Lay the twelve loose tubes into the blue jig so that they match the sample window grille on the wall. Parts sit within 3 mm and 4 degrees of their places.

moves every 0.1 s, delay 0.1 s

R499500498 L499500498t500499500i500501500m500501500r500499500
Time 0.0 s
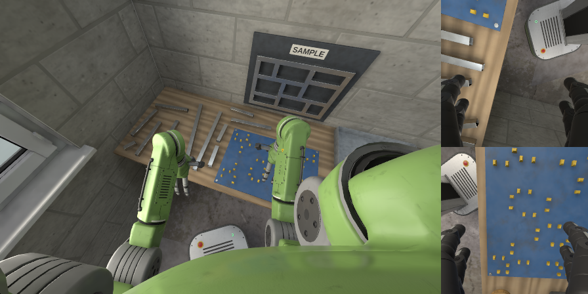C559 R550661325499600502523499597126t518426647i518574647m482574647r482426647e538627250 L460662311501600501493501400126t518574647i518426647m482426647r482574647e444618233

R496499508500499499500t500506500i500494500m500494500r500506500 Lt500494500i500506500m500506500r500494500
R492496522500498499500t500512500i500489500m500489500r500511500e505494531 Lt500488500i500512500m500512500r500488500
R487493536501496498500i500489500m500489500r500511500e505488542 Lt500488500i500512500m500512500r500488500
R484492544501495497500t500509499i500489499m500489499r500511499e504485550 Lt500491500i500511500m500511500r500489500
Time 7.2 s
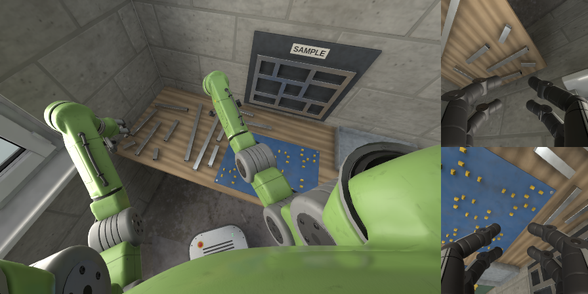C559 R515652374538592507482500598035t518474647i518526646m482526646r482475646e519607298 L392631340479589541416506446035t518525647i518475647m482475647r482525647e432614251

L492499494497501504500
hold
hold
hold
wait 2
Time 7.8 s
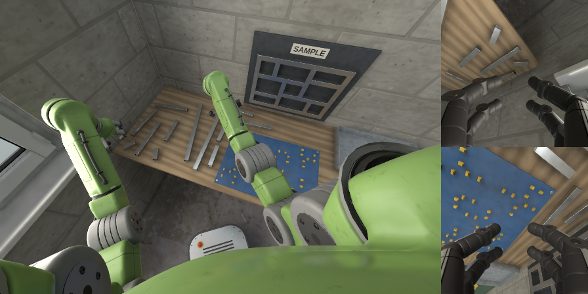C559 R515652374538592507482500598035t518474647i518526646m482526646r482475646e519607298 L389630339476589538415500447035t518525647i518475647m482475647r482525647e431613252

L498502497
hold
L498502497
hold
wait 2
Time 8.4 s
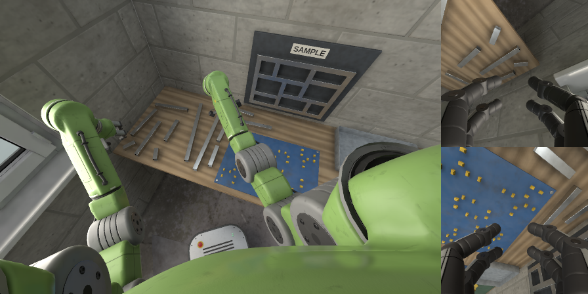C559 R515652374538592507482500598035t518474647i518526646m482526646r482475646e519607298 L389630338476589538415500447035t518525647i518475647m482475647r482525647e431613251

B501501499
B505504496
B511508491
B518512485
B524516479
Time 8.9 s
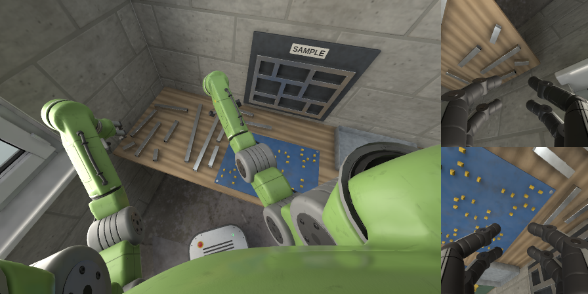C559 R515651375538592507482499598035t518474647i518526646m482526646r482475646e519607298 L389630338476589538415500447035t518525647i518475647m482475647r482525647e431613252

B531520473
B537524469
B541527465
B545529462
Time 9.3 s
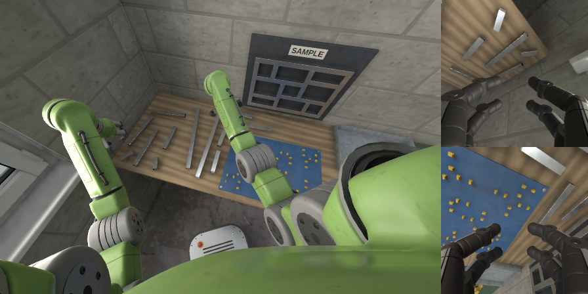C559 R517651374538592507482499598035t518474647i518526646m482526646r482475646e522607297 L391630338476589538415500447035t518525647i518475647m482475647r482525647e434613251

B548531459
B552536455
B554538454
R507498491 B555537454
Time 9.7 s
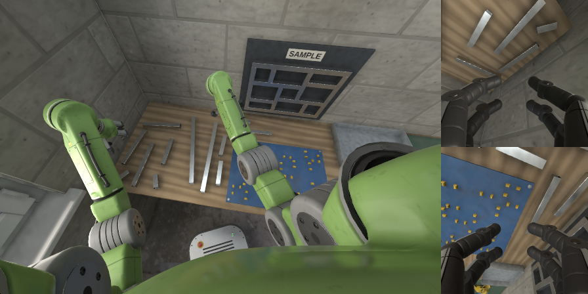C560 R521652372539592507482500598035t518474647i518526646m482526646r482475646e528608292 L394631336476589538415500447035t518525647i518475647m482475647r482525647e440613246

R507498491 B555536453
B556536453
R503501497 B556536453
R500502499499500500500 L500504500 B555536454
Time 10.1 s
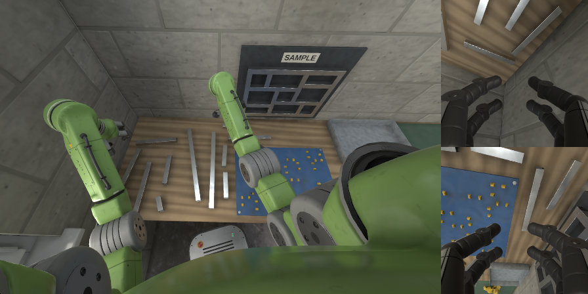C560 R522651371538592508482499598035t518474647i518526646m482526646r482475646e528608292 L395630335476589538415500447035t518525647i518475647m482475647r482525647e440613246

B552535456
B549533458
B545531462
R497503506 B542529465
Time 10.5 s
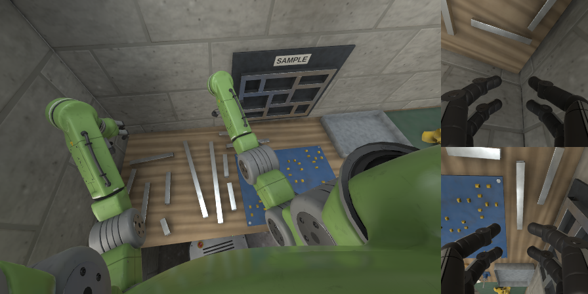C559 R520650375538592507482500598035t518474647i518526646m482526646r482475646e524607300 L393629339476589539415500447035t518525647i518475647m482475647r482525647e436613254

R500505510 B538526469
L503501507 B533522472
R505500501 B527518477
B520513482
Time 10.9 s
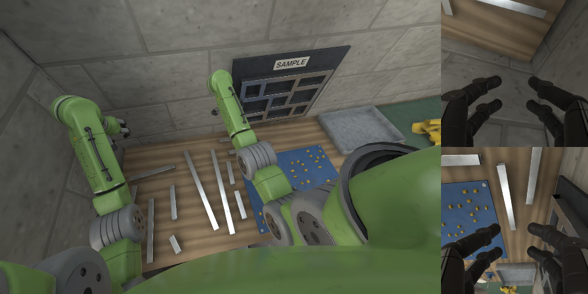C559 R521652377539592506482501598035t518474647i518526646m482526646r482475646e527607302 L394632342476590538415500447035t518525647i518475647m482475647r482525647e438612255

B513509488
B507506493
hold
hold
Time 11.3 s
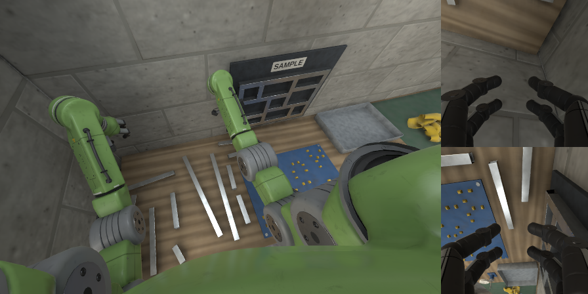C559 R520651377538592507482500598035t518474647i518526646m482526646r482475646e525607302 L394630341476589538415500447035t518525647i518475647m482475647r482525647e437613256

hold
hold
hold
hold
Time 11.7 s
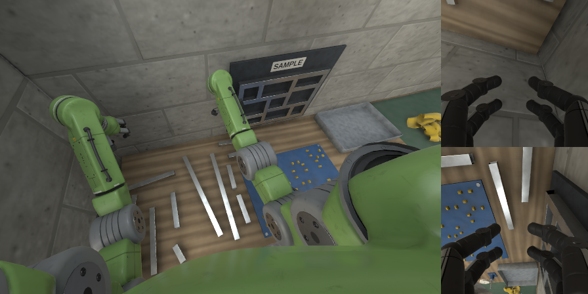C559 R520651378538592507482500598035t518474647i518526646m482526646r482475646e525607303 L393631342476589538415500447035t518525647i518475647m482475647r482525647e436613256

hold
hold
R500502499 L500502499
R501508499e499508502 L501508499e499508502
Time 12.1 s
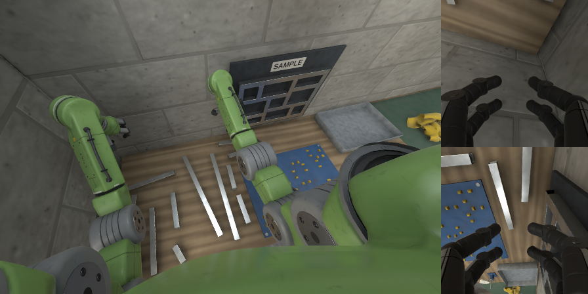C559 R520651378538592507482500598035t518474647i518526646m482526646r482475646e525607303 L393630342476589538415500447035t518525647i518475647m482475647r482525647e437613256

R501514499e500515501 L501514499e499515502
R501520499e500520501 L501520499e500520501
R500524500e500523501 L500524500e500522500
R501525499e500524501 L500525499e500523500
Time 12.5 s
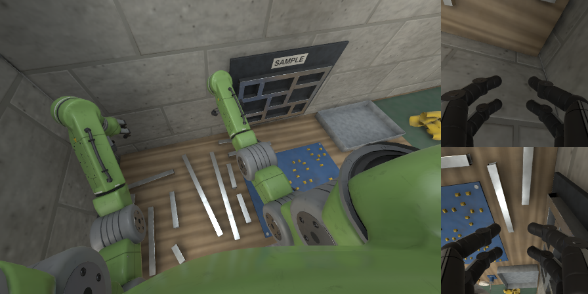C559 R520652378538592507482500598035t518474647i518526646m482526646r482475646e525608303 L393631342476589538415500447035t518525647i518475647m482475647r482525647e436613256

R501523499e500523501 L501523498e500523501
R500521498e500522501 L501520498e500522501
R500520498e499521501 L501520499e499521502
R501520499e499521502 L500520499e499521502
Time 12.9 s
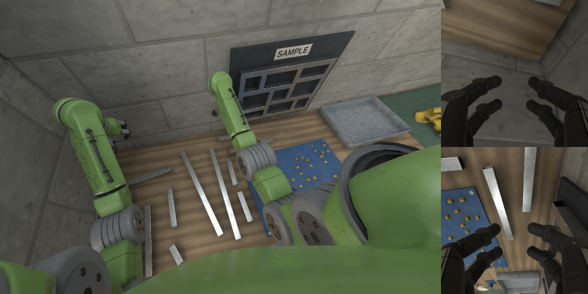C559 R520653378538592507482500598035t518474647i518526646m482526646r482475646e525608303 L394632342476589538415500447035t518525647i518475647m482475647r482525647e437613256

R501521499e500521502 L500521499e499522502
R500522499e500522501 L501522499e500522501
R500521499e499522501 L501521499e500521501
R501520499e500522502 L501521499e500521501
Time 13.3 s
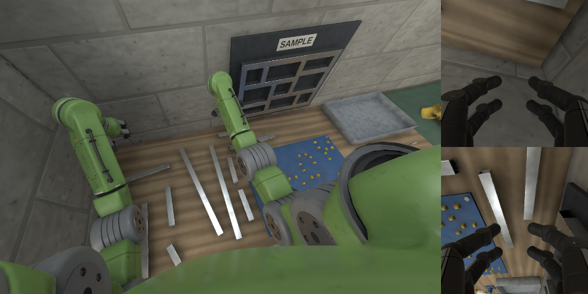C559 R520653378538592507482500598035t518474647i518526646m482526646r482475646e525608303 L393632342476589538415500447035t518525647i518475647m482475647r482525647e437613256

R501520499e500521502 L500520499e499521502
R501521499e500521501 L500520499e499522501
R500520499e499521501 L500520499e499521501
R500517499e499519502 L501517499e499519502
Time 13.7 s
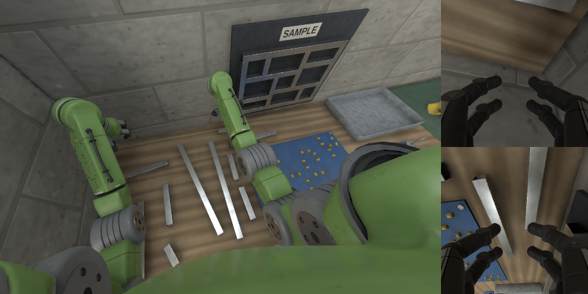C559 R520653378538592507482500598035t518474647i518526646m482526646r482475646e525608303 L393632342476589538415500447035t518525647i518475647m482475647r482525647e437613256

R500511499e499514502 L501511499e499515503
R501505499e500507502 L501504499e499508502
hold
hold
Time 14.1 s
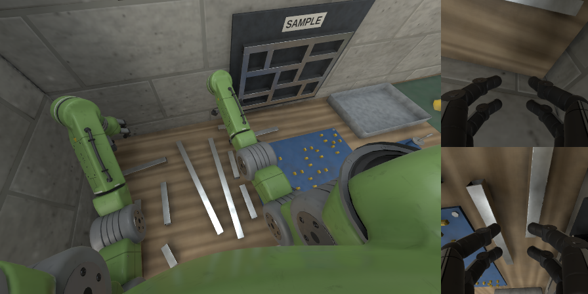C559 R520652378538592507482500598035t518474647i518526646m482526646r482475646e525608303 L393631342476589538415500447035t518525647i518475647m482475647r482525647e436613257

hold
hold
R489502506
R478504513
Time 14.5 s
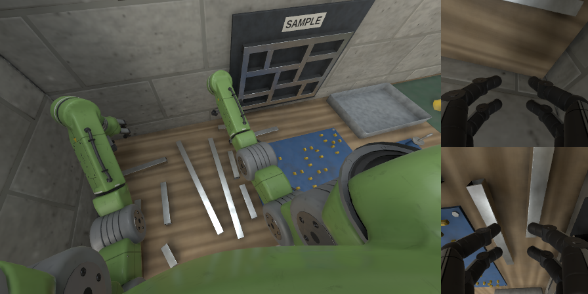C559 R520652378538592507482500598035t518474647i518526646m482526646r482475646e525608303 L393631342476589538415500447035t518525647i518475647m482475647r482525647e436613257

R474506516
R477506513
R487504507
hold
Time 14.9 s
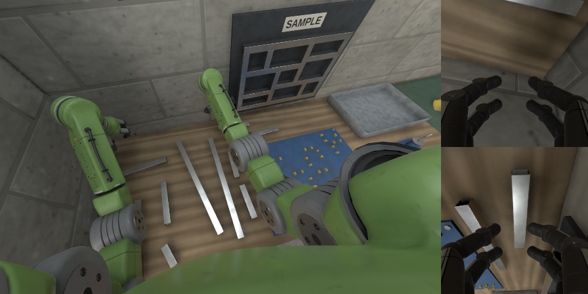C559 R510654384539592506483501598035t518474647i518526646m482526646r482474646e519605310 L393631342476589538415500447035t518525647i518475647m482475647r482525647e437613256

R501499499
hold
R501502499
R500514500
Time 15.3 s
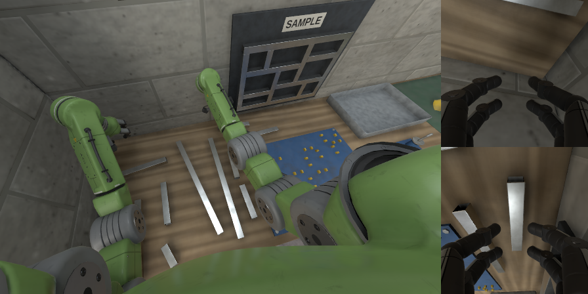C559 R509655384538592507482500598035t518474647i518526646m482526646r482474646e518605311 L393631342476589538415500447035t518525647i518475647m482475647r482525647e436613257

R500526500
R500526500
R501521499
R501514498
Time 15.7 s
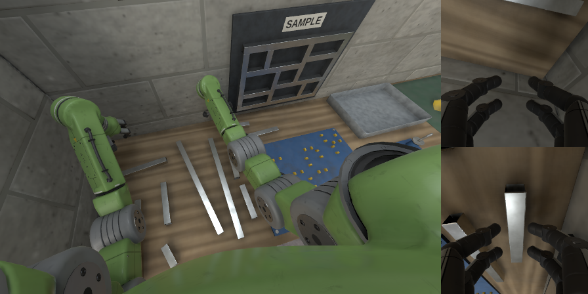C559 R509663385538592506483501598035t518474647i518526646m482526646r482474646e518609311 L393631342476589538415500447035t518525647i518475647m482475647r482525647e437613256

R501510498t500503500i500498500m500498500r500502500
R500506499t500505500i500495500m500495500r500505500
R500503500t500505500
Rt500505500i500495500m500495500r500505500
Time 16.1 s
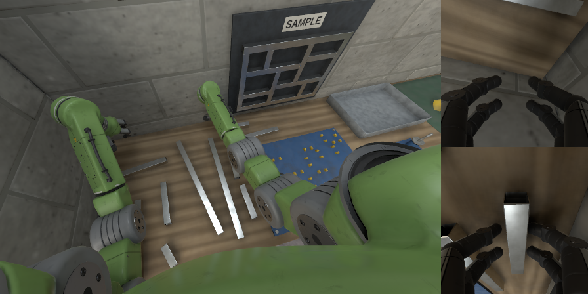C559 R509668384538592507482500598031t518477647i518524646m482524646r482476646e518612310 L393631342476589538415500447035t518525647i518475647m482475647r482525647e436613257

Rt500505500i500495500m500495500r500505500
Ri500495500m500495500
Rt500504498i500494498m500494498r500505498
Rt500513495i500482493m500482493r500518493
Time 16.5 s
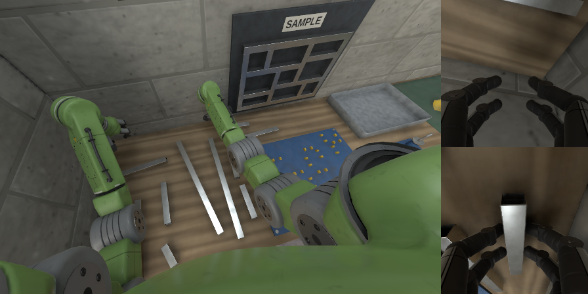C559 R508668385538592507482500598023t518481647i518520647m482520647r482481647e518612311 L393631342476589538415500447035t518525647i518475647m482475647r482525647e437613257

Rt500520490i500472486m500472486r500528486
R501499498t500515494i500479491m500478491r500521491
R501494498i500480492m500480491r500519492
R501486499t500512495i500482493m500482493r500517493
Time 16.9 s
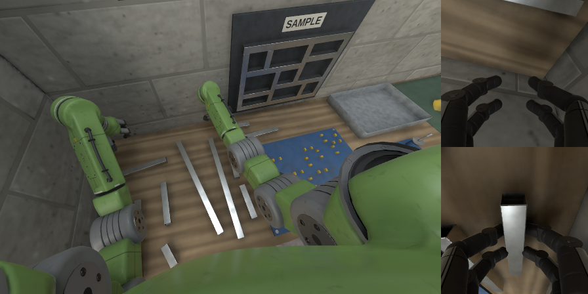C559 R509668385538592507482500598019t518483646i518518646m482518646r482483646e518612310 L393631342476589538415500447035t518525647i518475647m482475647r482525647e436613257

R501473500m500481492r500518493
R503465498500499500500t500513495
R513471494500495500500t500515494i500479491m500478491r500521491
R525482491500490500500t500517493i500476489m500475489r500524489
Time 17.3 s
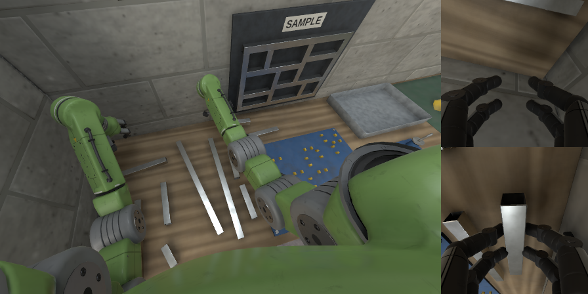C559 R509659384538592507482500598019t518483646i518518646m482518646r482483646e518608310 L393631342476589538415500447035t518525647i518475647m482475647r482525647e437613256

R535489490500486500500t500519492i500473488m500472487r500527487
R541491491500483499500m500473487
R545493492500482499500
R546494492500481499500t500518492i500474488r500526488
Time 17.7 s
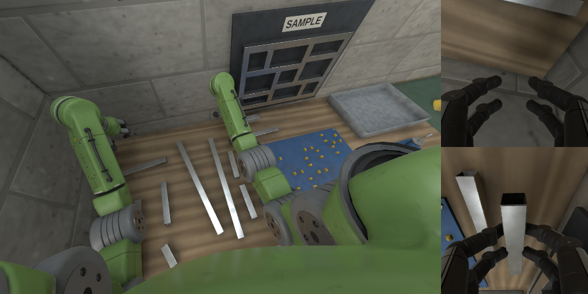C559 R522653381535592515463499593019t518483646i518518646m482518646r482483646e527612302 L393631342476589538415500447035t518525647i518475647m482475647r482525647e436613257

R548494492500481499500
R549495492500482499500
R550495492500482500500i500475489m500474488r500525488
R550496491500482500500
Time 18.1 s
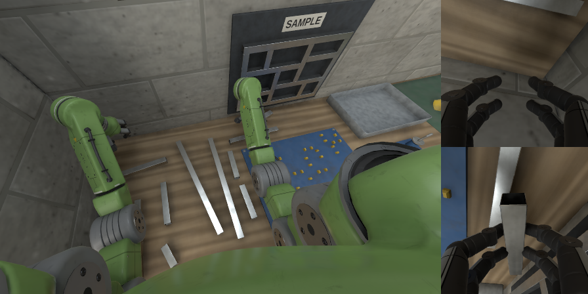C559 R542651379530592524439499579019t518483646i518518646m482518646r482483646e537617292 L393631342476589538415500447035t518525647i518475647m482475647r482525647e436613257

R550497489500482499500
R550497488500482499500
R550498487500482499500
R550498486500481499500
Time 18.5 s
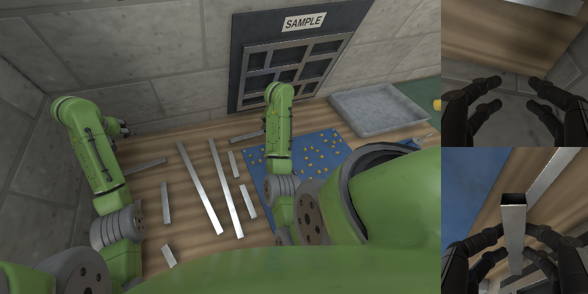C559 R563650376522592531420499560019t518483646i518518646m482518646r482483646e545620284 L393631342476589538415500447035t518525647i518475647m482475647r482525647e436613257

R549499483500481499500
R547500481500482499500
R545501479500482499500
R543502476500482499500
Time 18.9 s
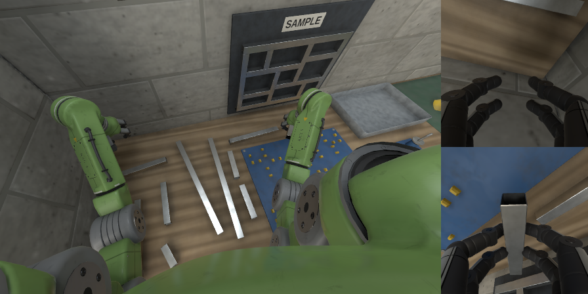C559 R584650370513592536407499536019t518483646i518518646m482518646r482483646e551621279 L393631342476589538415500447035t518525647i518475647m482475647r482525647e436613257

R540502472500482499500
R537503469500481500500
R532505466500481500500
R527506462500481499500
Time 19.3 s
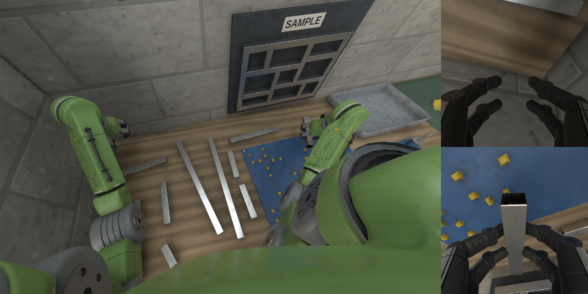C559 R601651359503592539400499509019t518483646i518518646m482518646r482483646e557620276 L393631342476589538415500447035t518525647i518475647m482475647r482525647e436613257

R520506457500482499500
R514507454500483499500
R508507458500485500500
R503506466499488500500
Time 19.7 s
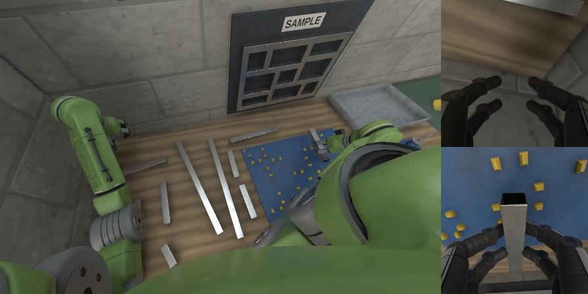C559 R610655342493592539401500483019t518483646i518518646m482518646r482483646e558620270 L393631342476589538415500447035t518525647i518475647m482475647r482525647e436613257

R500503481
R499500493
hold
hold
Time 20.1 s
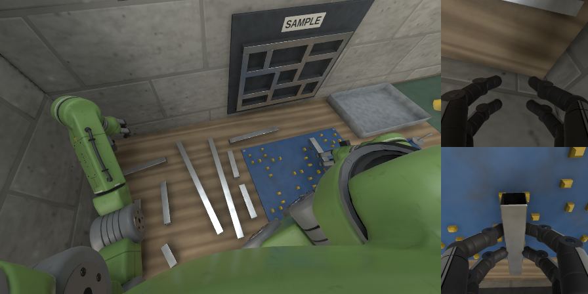C559 R611656333489592537404500472019t518483646i518518646m482518646r482483646e557619267 L393631342476589538415500447035t518525647i518475647m482475647r482525647e436613257

hold
hold
R500499498
R500498498
hold
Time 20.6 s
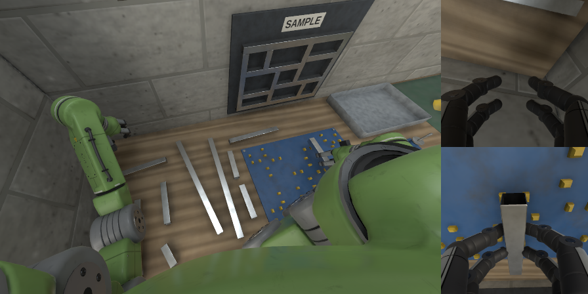C559 R611656333489592537404500473019t518483646i518518646m482518646r482483646e557619267 L393631342476589538415500447035t518525647i518475647m482475647r482525647e436613257

hold
hold
R499508499501499500500
R498517500
